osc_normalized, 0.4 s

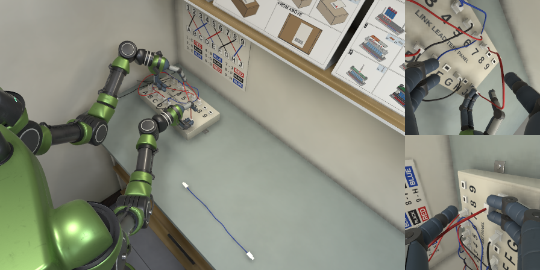R 719 230 103, 80 5 -60, -60 -4 -80, 38, tips 0 -28 146, 12 27 147, -12 27 147. L 739 373 175, 38 -34 -86, 60 -62 51, 86, tips 0 52 145, 12 -51 146, -12 -52 146. Base. Camera 53 -606 1218, 43 49 -76, 75 -66 0

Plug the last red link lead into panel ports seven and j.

[0.005, 0.000, -0.016, 0.000, 0.000, 0.000, 0.40, 0.000, 0.000, 0.000, 0.000, 0.000, 0.000, 0.000, 0.000, 0.000, 0.000, 0.000, 0.000, 0.000, 0.000, 0.000, -0.37, 0.000, 0.000, 0.000, 0.000, 0.000, 0.000, 0.000, 0.000, 0.000, 0.000, 0.000, 0.000]
